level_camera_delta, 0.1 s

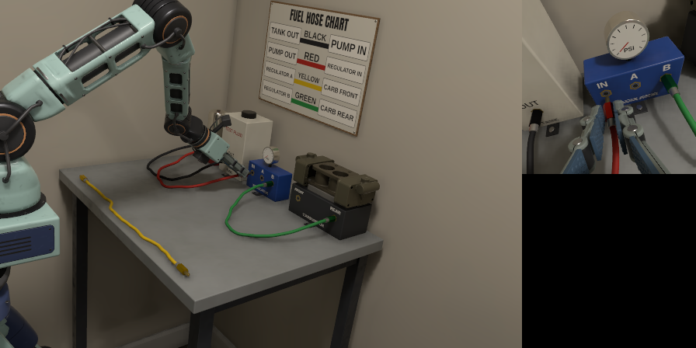R 1 514 1430, 61 60 51, 63 1 -78, 15. Base. Camera 580, 4 34 94, 99 -12 0

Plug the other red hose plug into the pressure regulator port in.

R507500506500500500485
